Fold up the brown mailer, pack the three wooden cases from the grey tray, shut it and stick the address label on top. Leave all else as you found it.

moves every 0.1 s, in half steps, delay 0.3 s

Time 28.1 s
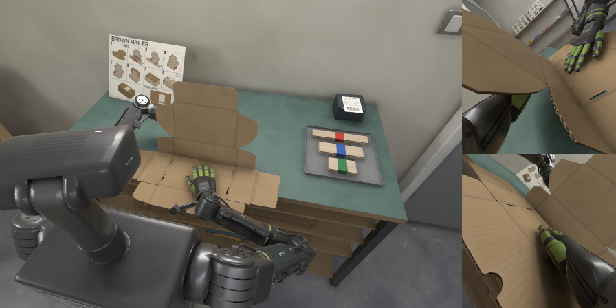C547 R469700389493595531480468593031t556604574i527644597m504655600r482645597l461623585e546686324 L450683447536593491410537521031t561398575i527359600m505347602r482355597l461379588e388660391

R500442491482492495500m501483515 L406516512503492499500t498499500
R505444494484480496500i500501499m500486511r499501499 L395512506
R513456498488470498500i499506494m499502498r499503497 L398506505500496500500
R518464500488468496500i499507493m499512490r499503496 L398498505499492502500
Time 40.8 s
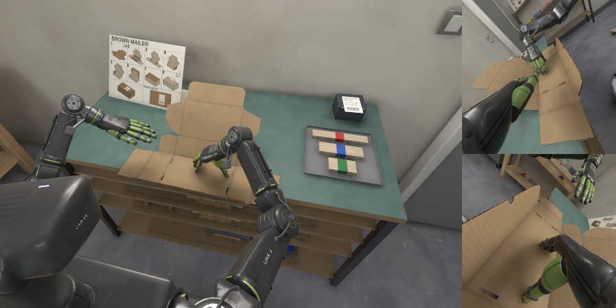C547 R479685403499600502403499524096t515488623i521606624m504606625r487607621l472604602e530656333 L403664419517598500402517504028t556396574i526361602m504347602r482355598l460376584e353658361

Lt477587545i497522514m500537518r504528520l508512512
Lt442584530i498518509m500528512r504530517l509514512
Lt447557511i499509504m500517505l507509507
Lt471528499m500510501r501511504l504506505
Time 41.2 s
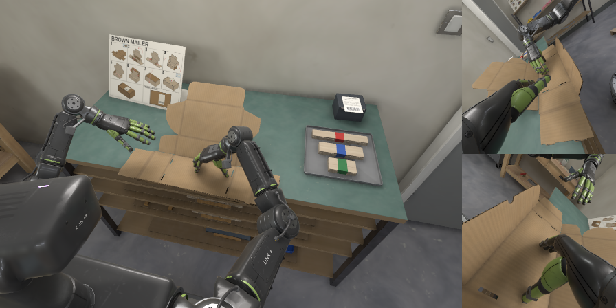C547 R479685403499600502403499524096t515488623i521606624m504606625r487607621l472604602e530656333 L403664418517598500402517504042t576426594i523377615m504360614r483362604l461379588e353658361

Rm499496504 Lt489511497m500506500
Lt494504499
hold
hold
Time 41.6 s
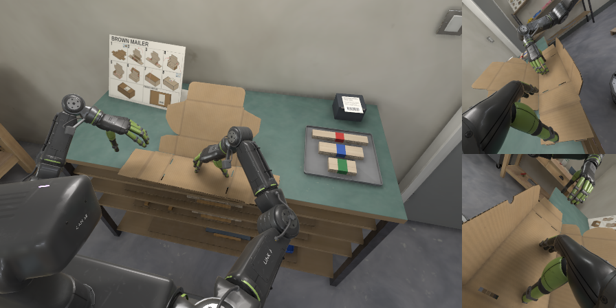C547 R479685403499600502403499524096t515488623i521606624m504607625r487607621l472604602e530656333 L403664418517598500402517504096t521508624i521394624m504391625r487391621l471395601e353658361

hold
Rm499495502
hold
hold
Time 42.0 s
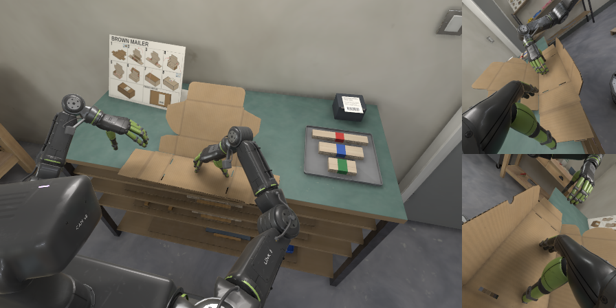C547 R479685403499600502403498524096t515488623i521606624m504606626r487607621l472604602e530656333 L403664418517598500402517504096t515512623i521394624m504394625r487393622l472396602e353658361

hold
hold
hold
hold
Rm498496502
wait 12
L501500507500502500500
L499504536502508501500
L498510564504516502500
Rm499496503 L501516575509514500500
L506520575512506499500
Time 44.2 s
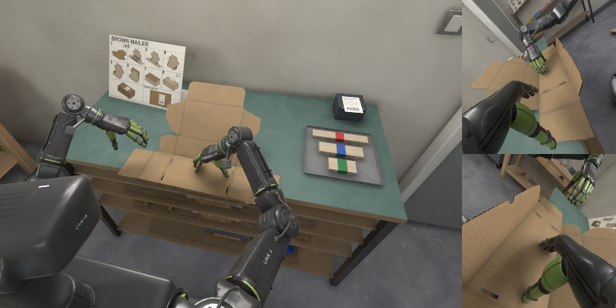C547 R479685403499600502403499524096t515488623i521606624m504607625r487607621l472604602e530656333 L403664419518598500402518504096t515512623i521394624m504394625r487393622l472396602e354658362

L508526567514492498500
L510530559516482495500
L512536556516476495500
L515536553516474495500
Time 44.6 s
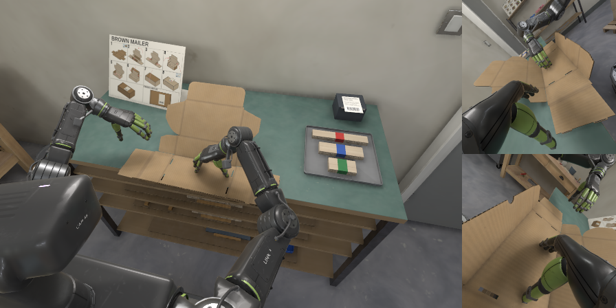C547 R479685403499600502403499524096t515488623i521606624m504607625r487607621l472604602e530656333 L403667434518598503403518513096t515512623i521394624m504394625r487393622l472396602e365646369

Rm499495503 L529536540513480496500
L545538521506490497500
L536528492496502498500
L510512463485512499500
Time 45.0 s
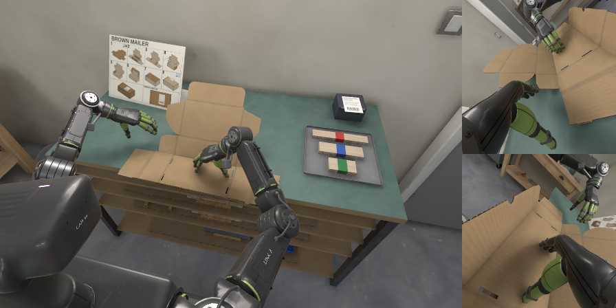C547 R479685403499600502403499524096t515488623i521606624m504607625r487607621l472604602e530656333 L406675448520596518402521498096t515512623i521394624m504394625r487393622l472396602e369648369

L495500448479514498500
L500498444473512500500
L505502442478504502500i503501501
L511492449492492503500i503500500
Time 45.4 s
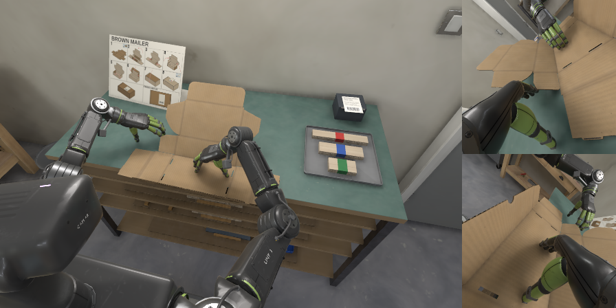C547 R479685403499600502403498524096t515488623i521606624m504607625r487607621l472604602e530656333 L412680445522597514402522499096t515512623i520394624m504394625r487393622l472396602e371651369

L511490449497482505500
L519490447498474504500
Rm498496503 L526490446498470504500
L533490445498468504500e461536466
